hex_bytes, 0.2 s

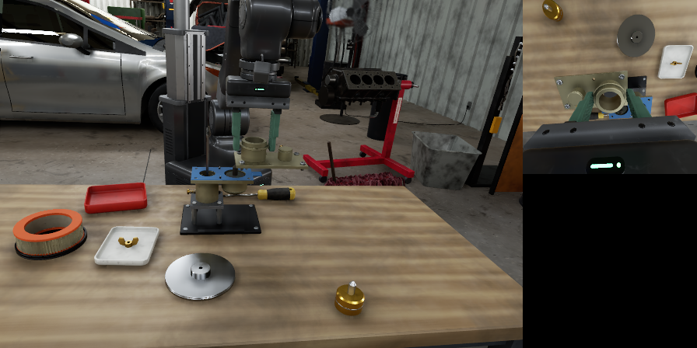R 1 211 649, 0 100 1, -99 0 -13, 57. Base. Camera 439, 3 39 92, 100 -7 0

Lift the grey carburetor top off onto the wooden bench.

91171CA2680080080093A800800800
